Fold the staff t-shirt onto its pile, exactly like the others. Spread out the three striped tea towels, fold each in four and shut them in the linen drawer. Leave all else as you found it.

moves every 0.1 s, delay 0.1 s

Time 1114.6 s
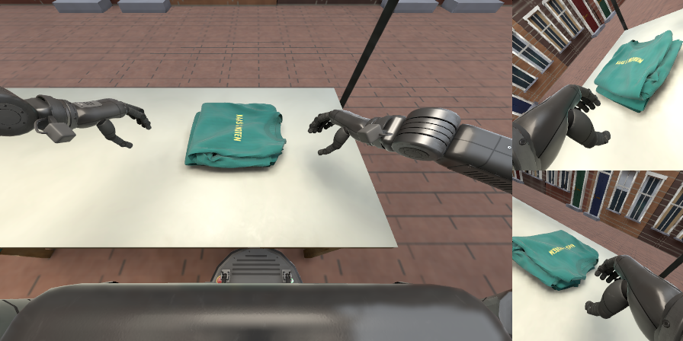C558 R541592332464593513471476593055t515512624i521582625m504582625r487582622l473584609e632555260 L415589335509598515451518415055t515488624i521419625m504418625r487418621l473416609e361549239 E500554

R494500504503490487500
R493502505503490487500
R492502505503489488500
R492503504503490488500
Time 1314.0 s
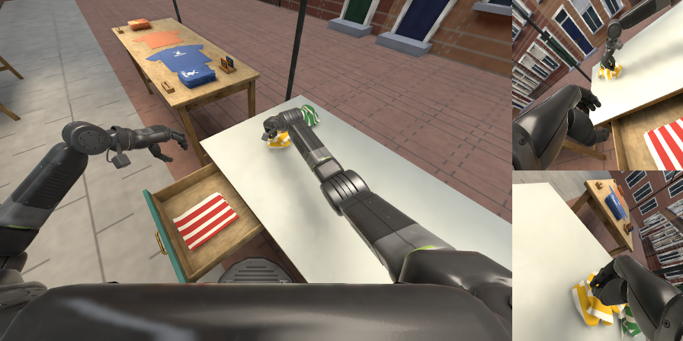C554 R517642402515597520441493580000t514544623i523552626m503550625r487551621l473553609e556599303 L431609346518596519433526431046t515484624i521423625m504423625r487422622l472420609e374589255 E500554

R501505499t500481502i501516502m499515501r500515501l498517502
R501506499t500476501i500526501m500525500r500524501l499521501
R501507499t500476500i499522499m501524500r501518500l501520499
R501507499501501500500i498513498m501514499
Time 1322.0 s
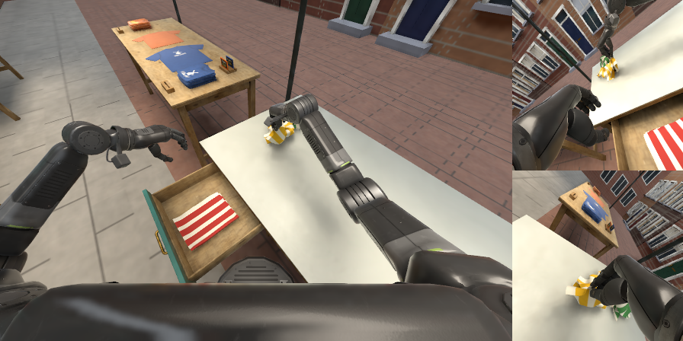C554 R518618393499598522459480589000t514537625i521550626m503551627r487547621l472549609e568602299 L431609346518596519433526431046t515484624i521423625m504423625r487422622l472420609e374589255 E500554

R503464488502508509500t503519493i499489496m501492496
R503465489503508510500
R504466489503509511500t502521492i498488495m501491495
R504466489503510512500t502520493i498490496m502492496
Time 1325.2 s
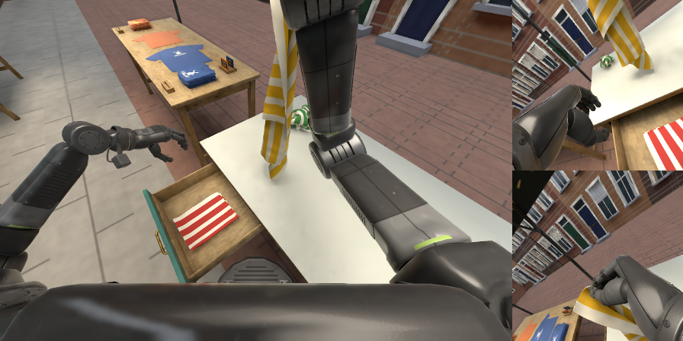C554 R519511361464523591593499537000t514537625i522550626m504551628r487547621l472549609e544573315 L432609346519596519433526431046t515484624i521423625m504423625r487422622l472420609e374590255 E500554

R503496498t504530487i496484493
Rt505533485i494485493m502488493
Rt505536483i494483492m501486492
hold
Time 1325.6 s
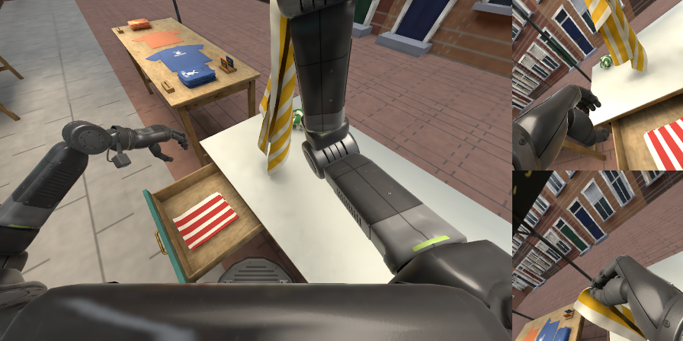C554 R519509361466521592594500535000t514538625i524549625m506552628r487547621l472549609e540572314 L432608346518596519433526431046t515484624i521423625m504423625r487422622l472420609e374590255 E500554

Rt505535483
Rm504487493
B500500499
B499501493
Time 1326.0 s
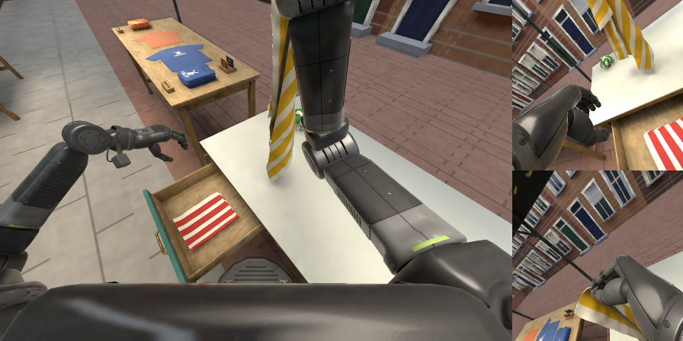C554 R519509361466521592594500535000t512538625i522549625m501551627r487546621l472549609e540572314 L432608346518596519433526431046t515484624i521423625m504423625r487422622l472420609e374589255 E500554

B497501484
B496502474
Rt506530487i497484493m503488494 B495503464
Rt504522492i497489495m503490495 B493504454
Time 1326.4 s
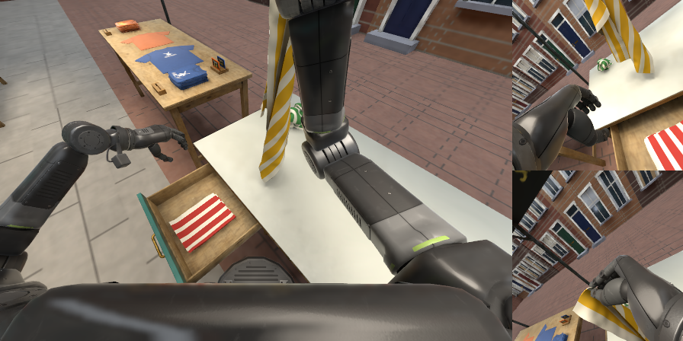C554 R519509360466521592594500535000t512538625i522549625m502551628r487546621l472549609e540572314 L432608346518596519433526431046t515484624i521423625m504423625r487422622l472420609e374589255 E500554

Rt504519494i498490496m502491496 B492505447
B491506439
B490506434
B489506428
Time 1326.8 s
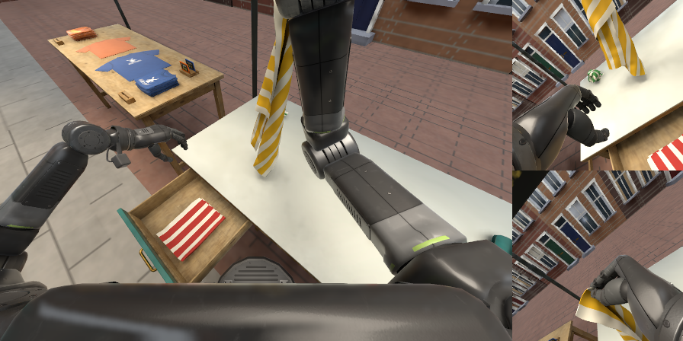C554 R519509360466521592594500535000t512537625i521549625m503552628r487546621l472549609e540572314 L432608346519596519433526431046t515484624i521423625m504423625r487422622l472420609e374589255 E500554

B489507425
B488507421
B488507421
B489507422
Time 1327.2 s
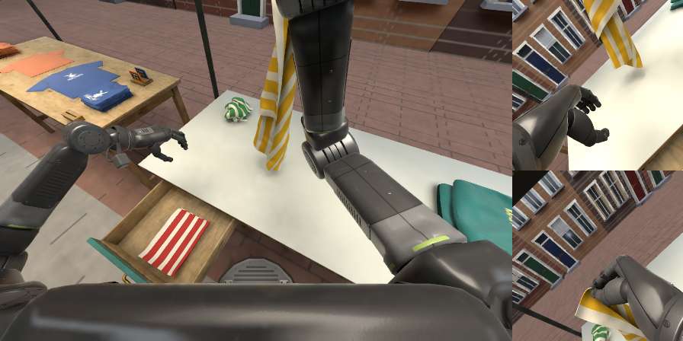C554 R519509360466521592594500535000t512537625i521549625m503552628r487546621l472549609e540572314 L432608346518596519433526431046t515484624i521423625m504423625r487422622l472420609e374589255 E500554

B489507423
B489507426
B489507429
Rm501491495 B490506434
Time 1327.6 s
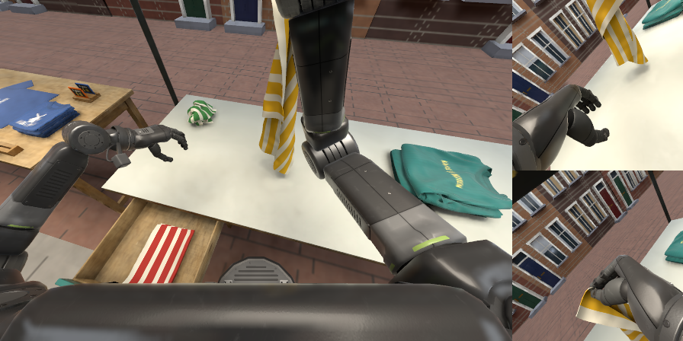C554 R519509361466521592594500535000t512537625i521549625m503552628r487546621l472549609e538572316 L432608346518596519433526431046t515484624i521423625m504423625r487422622l472420609e374589252 E500554

B491505440
B492504448
B494504458
B495503466
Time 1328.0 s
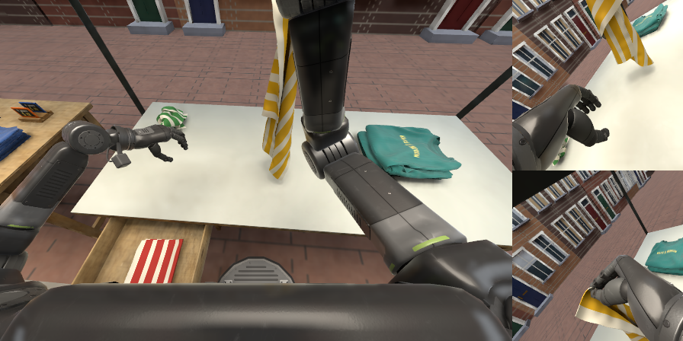C554 R519509361466521592594500535000t512537625i521549625m504551628r487546621l472549609e539572315 L432608347518596519433526431046t515484624i521423625m504423625r487422622l472420609e374589254 E500554

B496502475
B498501485
hold
hold
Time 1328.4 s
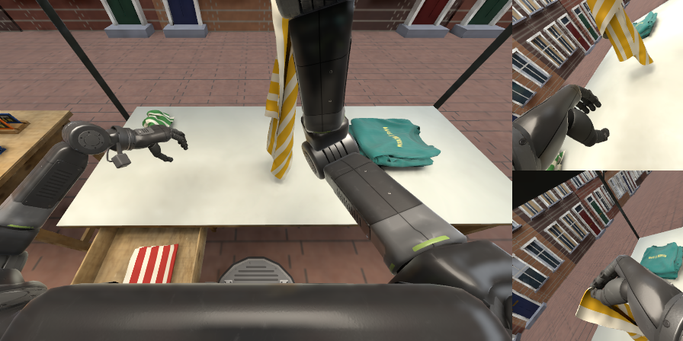C554 R519509361466521592594500535000t512537625i521549625m504551628r487546621l472549609e540572315 L432608347518596519433526431046t515484624i521423625m504423625r487422622l472420609e374589255 E500554

B500500500
hold
hold
hold
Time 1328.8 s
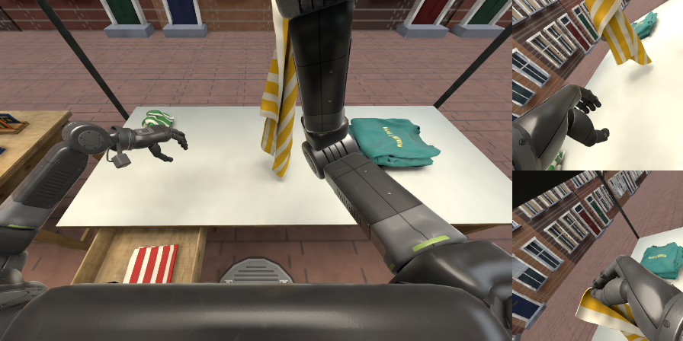C554 R519509361466521592594500535000t512537625i521549625m504551628r487546621l472549609e540572314 L432608346518596519433526431046t515484624i521423625m504423625r487422622l472420609e374589255 E500554

hold
hold
hold
hold
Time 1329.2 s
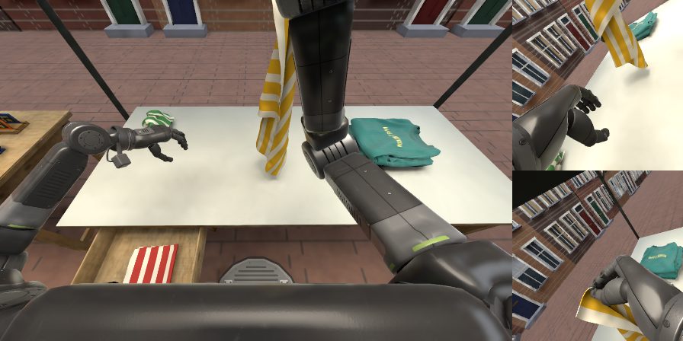C554 R519509361466521592594500535000t512537625i521549625m504551628r487546621l472549609e540572314 L432608346518596519433526431046t515484624i521423625m504423625r487422622l472420609e374589255 E500554

hold
hold
hold
hold
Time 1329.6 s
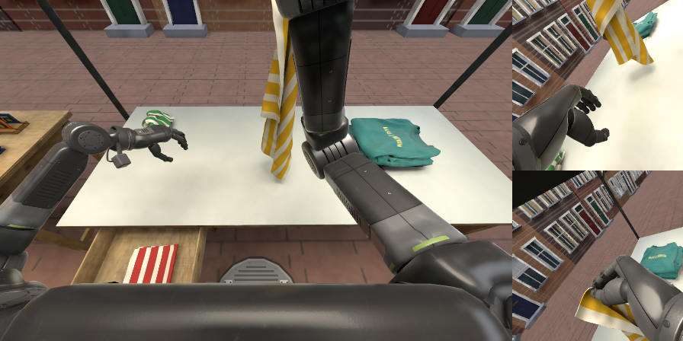C554 R519509361466521592594500535000t512537625i521549625m504551628r487546621l472549609e540572314 L432608346518596519433526431046t515484624i521423625m504423625r487422622l472420609e374589255 E500554

hold
hold
hold
hold
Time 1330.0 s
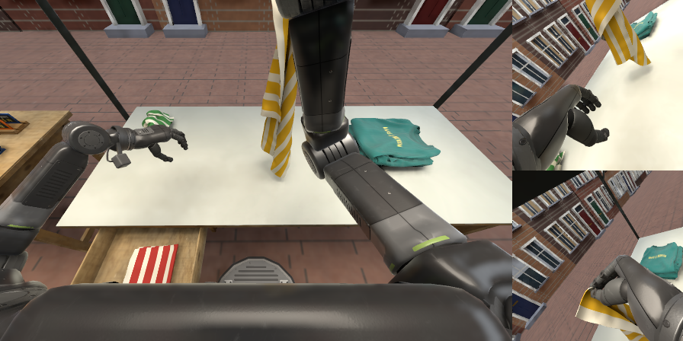C554 R519509361466521592594500535000t512537625i521549625m504551628r487546621l472549609e540572314 L432608346518596519433526431046t515484624i521423625m504423625r487422622l472420609e374589255 E500554

hold
hold
hold
hold
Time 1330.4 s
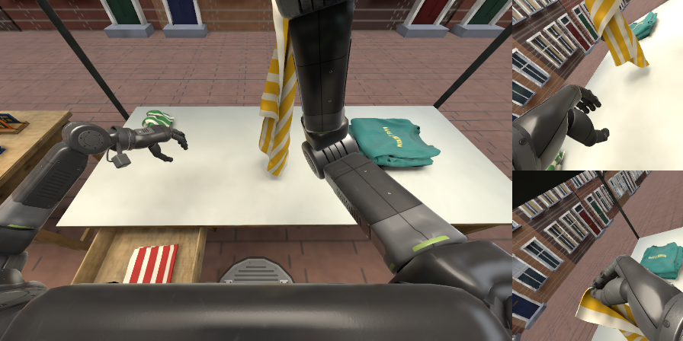C554 R519509361466521592594500535000t512537625i521549625m504551628r487546621l472549609e540572314 L432608346518596519433526431046t515484624i521423625m504423625r487422622l472420609e374589255 E500554

hold
hold
hold
hold
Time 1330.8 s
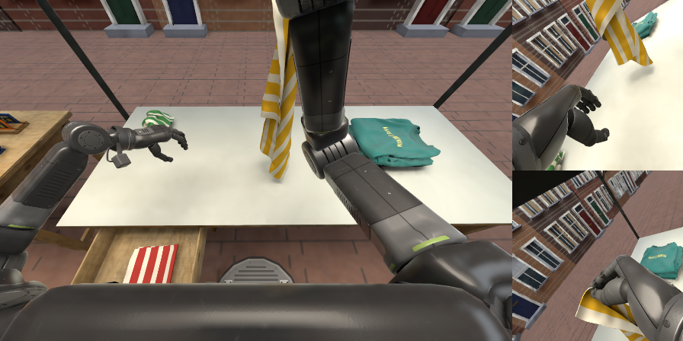C554 R519509361466521592594500535000t512537625i521549625m504551628r487546621l472549609e540572314 L432608346518596519433526431046t515484624i521423625m504423625r487422622l472420609e374589255 E500554

hold
hold
hold
hold
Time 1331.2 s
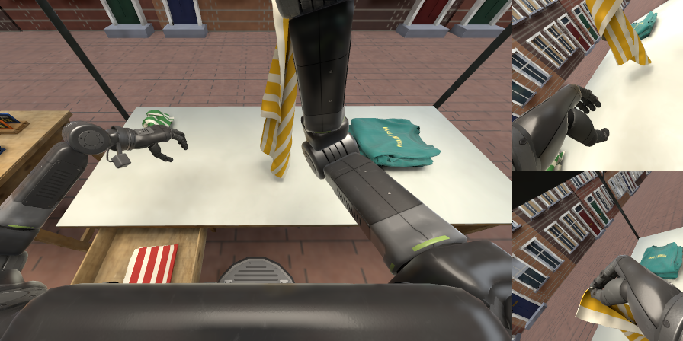C554 R519509361466521592594500535000t512537625i521549625m504551628r487546621l472549609e540572314 L432608346518596519433526431046t515484624i521423625m504423625r487422622l472420609e374589255 E500554

hold
hold
hold
hold
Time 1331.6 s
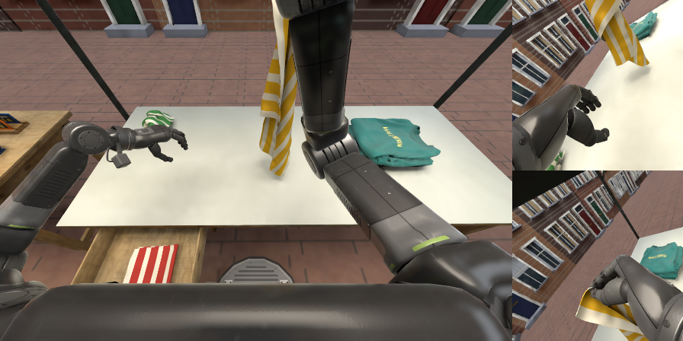C554 R519509361466521592594500535000t512537625i521549625m504551628r487546621l472549609e540572314 L432608346518596519433526431046t515484624i521423625m504423625r487422622l472420609e374589255 E500554

hold
hold
hold
hold
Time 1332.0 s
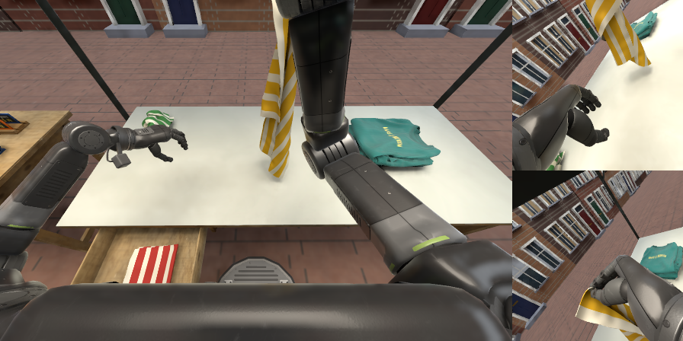C554 R519509361466521592594500535000t512537625i521549625m504551628r487546621l472549609e540572314 L432608346518596519433526431046t515484624i521423625m504423625r487422622l472420609e374589255 E500554

hold
hold
hold
L503496498499498497500t500497500i500503500m500503500r500503500l500503500
L504494498498495493500t500494499m500501500
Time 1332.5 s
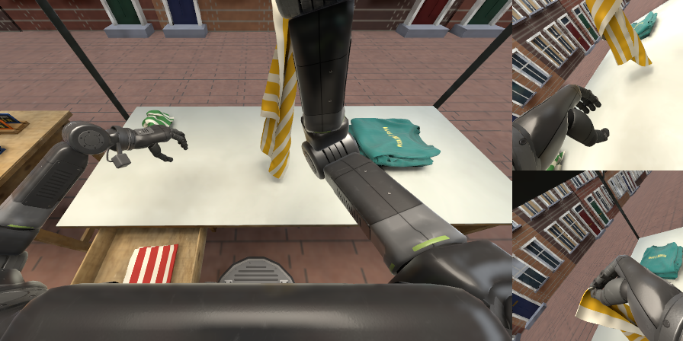C554 R519509361466521592594500535000t512537625i521549625m504551628r487546621l472549609e540572314 L432608346520596519434527430045t515483624i521423626m504423625r487422622l472421609e374590255 E500554

L506492497498493489500t500498500m500501500r500502500
L508491496497491487500t500495499i500504499m500502500r500501500
L509490496497491486500t500501500i500501500m500501500
L509490497497491486500i500499500
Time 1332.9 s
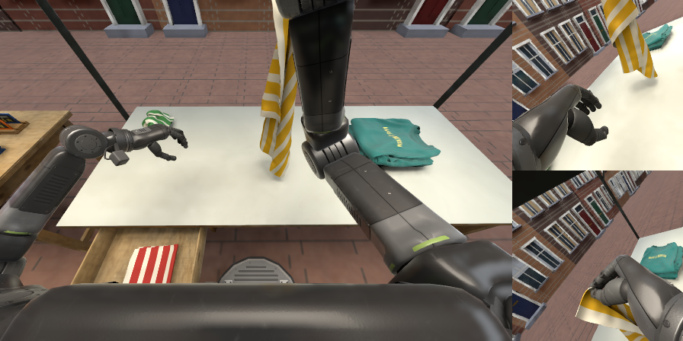C554 R519509361466521592594500535000t512537625i521549625m504551628r487546621l472549609e540572314 L435605345534592518448535422037t515478624i521427625m504426625r487425622l473423609e374591252 E500554

L509490497496491486500
L510490497496490487500i500499500
L511490497497490487500
L512491497497491486500
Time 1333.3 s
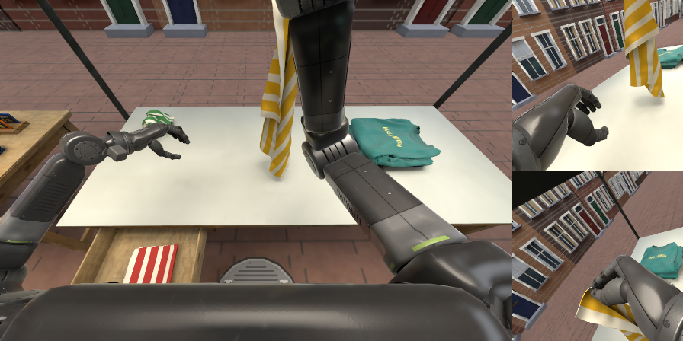C554 R519509361466521592594500535000t512537625i521549625m504551628r487546621l472549609e540572314 L439601345547586519464538415040t515480624i521426625m504425625r488425622l473423609e375593249 E500554

L511491498497491486500
L512492498497491486500
L512492498497490486500
L513491498497491486500
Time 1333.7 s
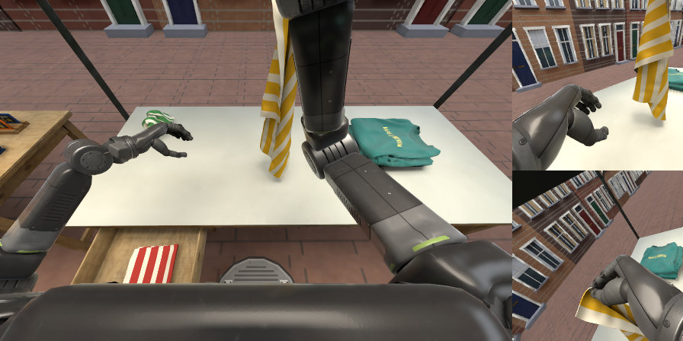C554 R519509361466521592594500535000t512537625i521549625m504551628r487546621l472549609e540572314 L444598344562575523484540410040t515480624i521426625m504425625r488425622l473423609e377598246 E500554

L513492498497491486500
L513492498497491487500
L514493498496491487500
L514492499496491486500
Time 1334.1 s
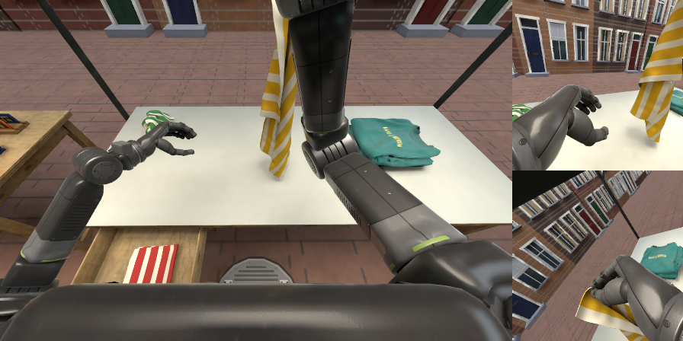C554 R519509361466521592594500535000t512537625i521549625m504551628r487546621l472549609e540572314 L450594344573562529507536407040t515480624i521426625m504425625r487425622l473423609e385608244 E500554

L515493499497490486500
L516493499497490486500
L517493498497491486500
L517493499497491487500
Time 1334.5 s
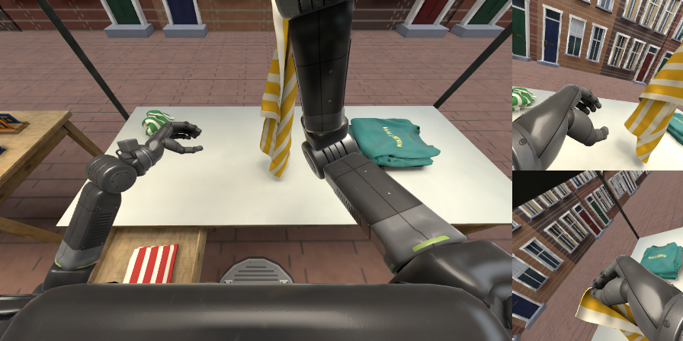C554 R519509361466521592594500535000t512537625i521549625m504551628r487546621l472549609e540572314 L456590344580547537527528408040t515480624i521426625m504425625r487425622l473423609e398618243 E500554

L517493499496491487500
L518492500497491486500
L519493500497491486500
L519494499497490486500
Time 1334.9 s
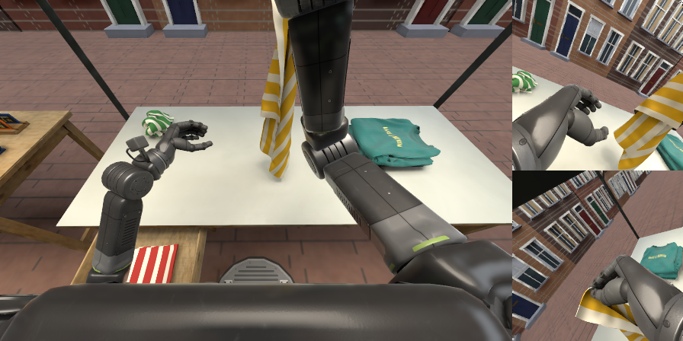C554 R518509361466521592594500535000t512537625i521549625m504551628r487546621l472549609e539572314 L463587345582533546543516411040t515480624i521426625m504425625r487425622l473423609e415627243 E500554

L520494499496490486500e545513499
L520494500497491487500e537508499
L517494500498493490500e528505500
L512495500498495492500e521503500
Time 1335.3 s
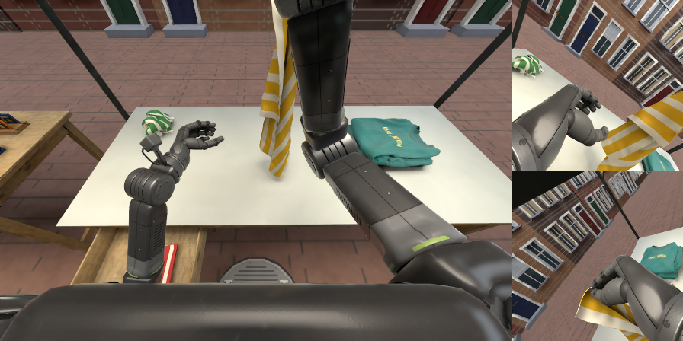C554 R518509361466521592594500535000t512537625i521549625m504551628r487546621l472549609e539572314 L469585345581521555555504417040t515480624i521426625m504425625r487425622l473423609e429631243 E500554

Le511501500
hold
L501499499500500500500
hold
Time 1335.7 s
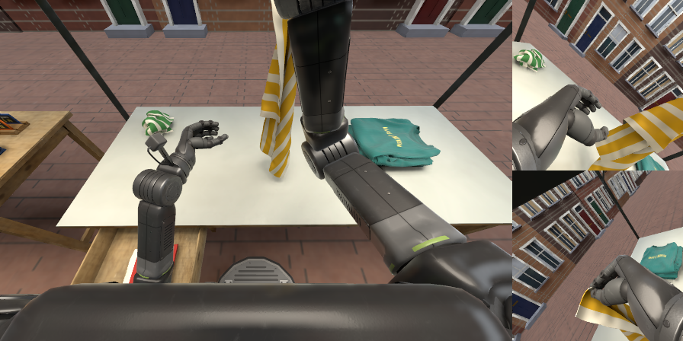C554 R518509361466521592594500535000t512537625i521549625m504551628r487546621l472549609e539572314 L471584345580517557558500419040t515480624i521426625m504425625r487425622l473423609e435632243 E500554

hold
R500499501501502500500 L502498500500498500500e500500502
R498499503503504500500e506498502 L504497500500497500500e502500503
R496500506504507500500e511496503 L506495501500496500500e507501504
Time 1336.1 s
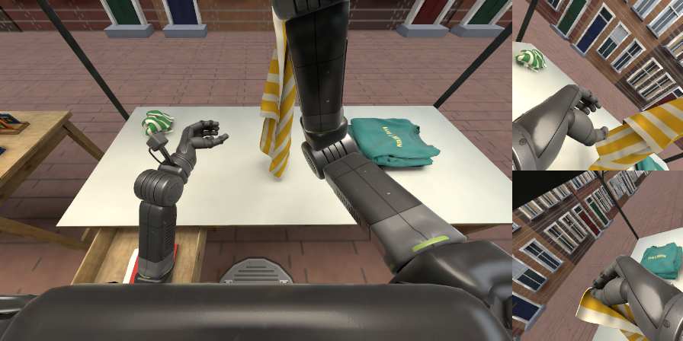C554 R518509361468520592594500533000t512537625i521549625m504551628r487546621l472549609e539572314 L472584345579517558559500420040t515480624i521426625m504425625r487425622l473423609e435632243 E500554

R496500507505508501500e512493504 L508494501500495500500e512501504
R495500508506509501500e511492504 L508494501500494500500e514501504
R495500508506509500500e509491503 L508494501500494500500e513500504
R495500508505508500500e506492503 L508494500500494500500e513500505
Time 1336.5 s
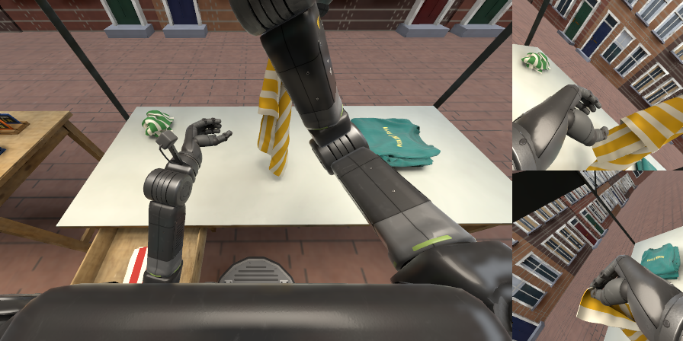C554 R516509365479513597598498521000t512537625i521549625m504551628r487546621l472549609e544570316 L474582346575517564565500424040t515480624i521426625m504425625r487425622l473423609e439632245 E500554

R495500508505508500500e502492502 L508494500500494500500e513500505
R494500508505508500500e499493501 L508494501500494500500e513500506
R494500508506509501500e497493501 L508493501500494500500e513499506
R494500508506509501500e495494501 L508494501500495500500e512499506
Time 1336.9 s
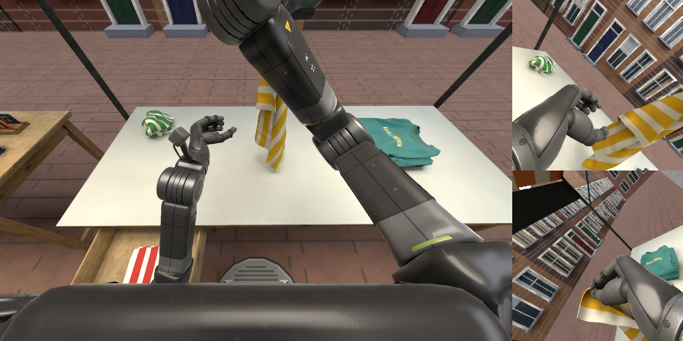C554 R514509368491506599600497509000t512537625i521549625m504551628r487546621l472549609e545566317 L477580347569517571572500430040t515480624i521426625m504425625r487425622l473423609e444632247 E500554

R495500508505508500500e494494500 L507494501500495500500e512499506
R494500508505508500500e492494500 L507494501500494501500e511498506
R494500508506509500500e491494499 L508494500500494501500e511498506
R495499507506509501500e490493499 L508494500500494500500e510498507
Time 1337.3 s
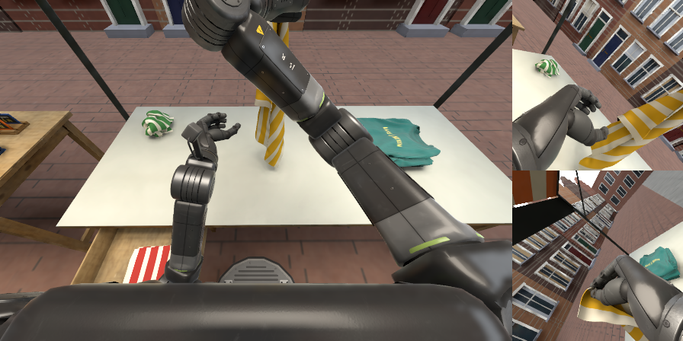C554 R512510373506496600600498494000t512537625i521549625m504551628r487546621l472549609e541563317 L480577348562518577578500437040t515480624i521426625m504425625r487425622l473423609e450631250 E500554

R495500508505508501500 L508494500500494500500e510498508
R494500508505508500500 L508493501501494500500e509497508
R494500508505508500500 L508494501500495500500e508497508
R496499506505507500500 L506494500500496500500e505498509
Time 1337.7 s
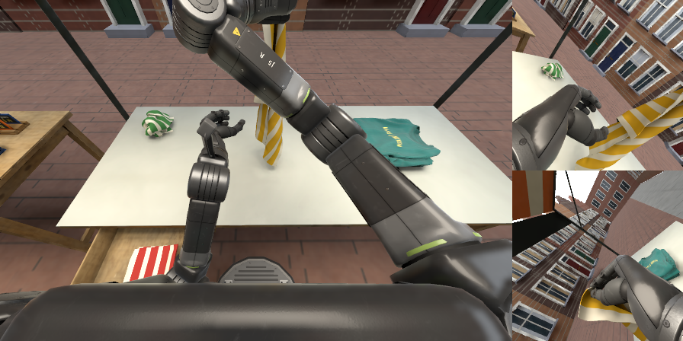C554 R510510377518489598598499482000t512537625i521549625m504551628r487546621l472549609e536561316 L483575349555518582583500444040t515480624i521426625m504425625r487425622l473423609e454630253 E500554

R497500504503505500500 L504496499500497500500e501499508
L503497499e500499505
R500498499501501500500 Le499499502
L501499499
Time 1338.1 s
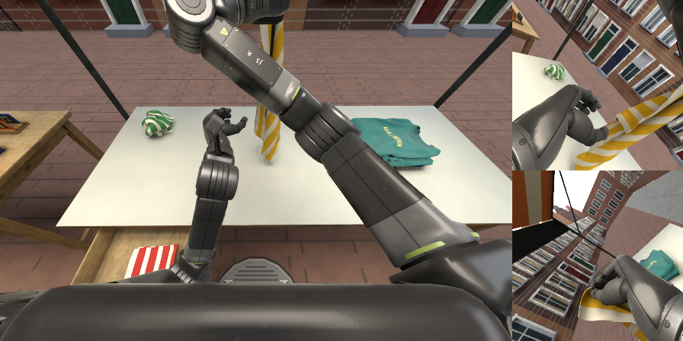C554 R509510378522486596597500477000t512537625i521549625m504551628r487546621l472549609e534559315 L484574349553518583584500446040t515480624i521426625m504425625r487425622l473423609e455630255 E500554

hold
hold
hold
hold
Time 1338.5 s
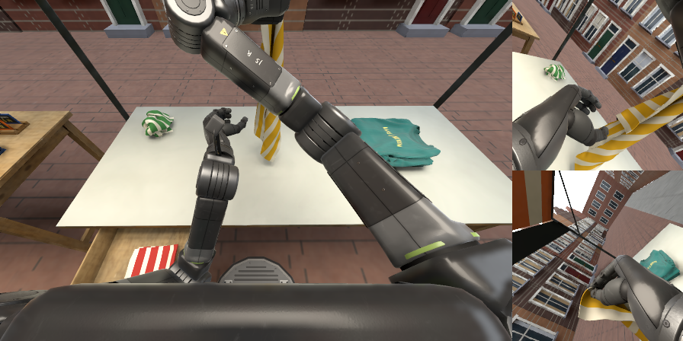C554 R509510378523486596597500477000t512537625i521549625m504551628r487546621l472549609e534559315 L484574349553518583584500446040t515480624i521426625m504425625r487425622l473423609e455629256 E500554

R502499498 L500499498
hold
hold
hold
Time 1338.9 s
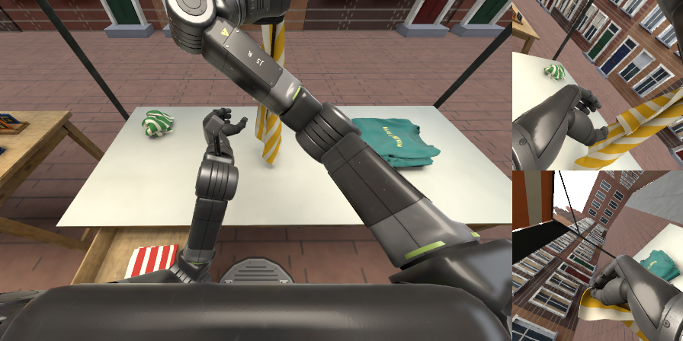C554 R509510378523486596597500477000t512537625i521549625m504551628r487546621l472549609e534559315 L484574349553518583584500446040t515480624i521426625m504425625r487425622l473423609e454630255 E500554

hold
hold
hold
hold
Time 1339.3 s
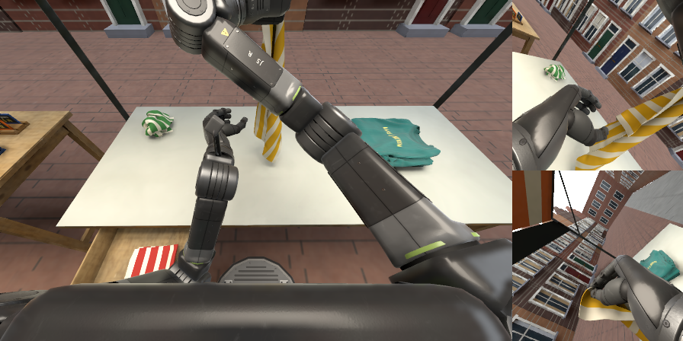C554 R509510378523486596597500477000t512537625i521549625m504551628r487546621l472549609e534560315 L484574349553518583584500446040t515480624i521426625m504425625r487425622l473423609e455630255 E500554

hold
hold
hold
hold
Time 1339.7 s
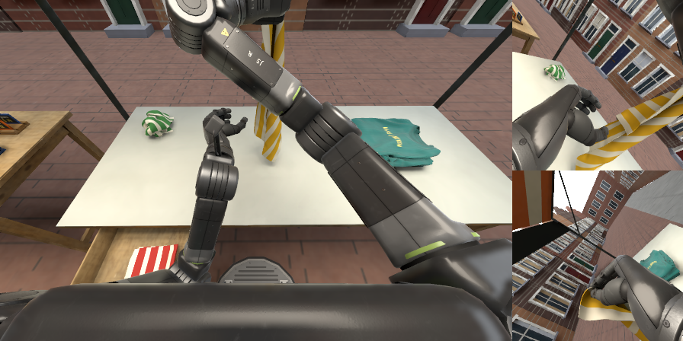C554 R509510378523486596597500477000t512537625i521549625m504551628r487546621l472549609e534559315 L484574349553518583584500446040t515480624i521426625m504425625r487425622l473423609e455630255 E500554

hold
hold
hold
hold
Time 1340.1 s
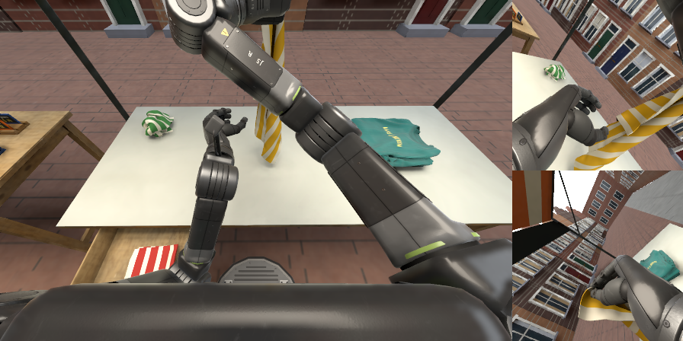C554 R509510378523486596597500477000t512537625i521549625m504551628r487546621l472549609e534559315 L484574349553518583584500446040t515480624i521426625m504425625r487425622l473423609e455630255 E500554

hold
hold
hold
hold
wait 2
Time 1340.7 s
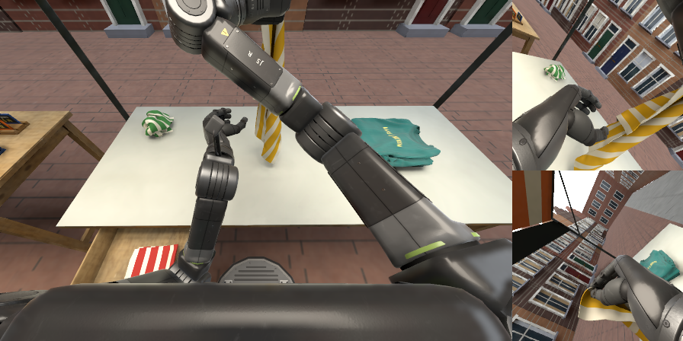C554 R509510378523486596597500477000t512537625i521549625m504551628r487546621l472549609e534559315 L484574349553518583584500446040t515480624i521426625m504425625r487425622l473423609e455630255 E500554

hold
hold
hold
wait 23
R503499499498500501500 L502500500501501499500e494501502
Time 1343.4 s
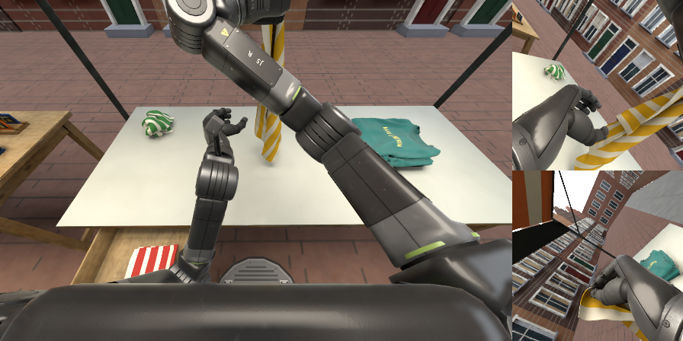C554 R509510378523486596597500477000t512537625i521549625m504551628r487546621l472549609e534559315 L484574349553518583584500446040t515480624i521426625m504425625r487425622l473423609e455630255 E500554

R507498499496500502500 L503500501502502499500e488501504
R510497500494500502500e501500500 L505500501502504498500e483501505
R511497500493500502500e499502500 L506500502503505497500e481500505
R512498500492501502500e498502499 L506500502503506497500e481500505
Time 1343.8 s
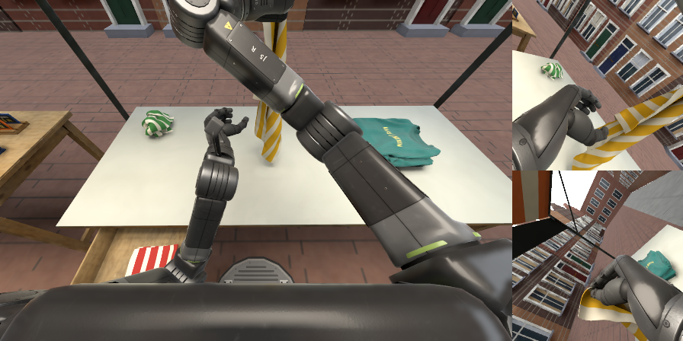C554 R512509378523491597597500477000t512537625i521549625m504551628r487546621l472549609e535559316 L485574349556515582583500444040t515480624i521426625m504425625r487425622l473423609e450630257 E500554

R512498500492501502500e498501499 L506500502503506498500e481499505
R512497500492501502500e498500499 L506500502503506498500e481499505
R512497500492500502500e497500499 L506501502503506497500e481498505
R512498500492500502500e497500499 L506501502503505497500e482498505
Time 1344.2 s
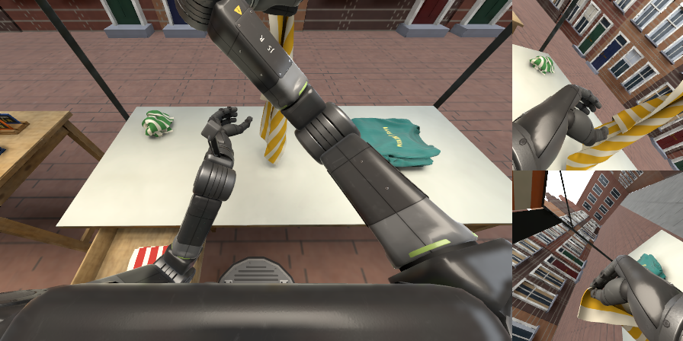C554 R517509379524505597597500476000t512537625i521549625m504551628r487546621l472549609e533560315 L488575351564509577577499436040t515480624i521426625m504425625r487425622l473423609e441629259 E500554

R512498500493500502500e497500499 L506500502503505498500e483497506
R513497500493501502500e496498499 L507500502503506498500e483497506
R513497501492501502500e496497499 L507500502503506497500e483496506
R513497500492501502500e496497499 L506500503503506497500e483496505
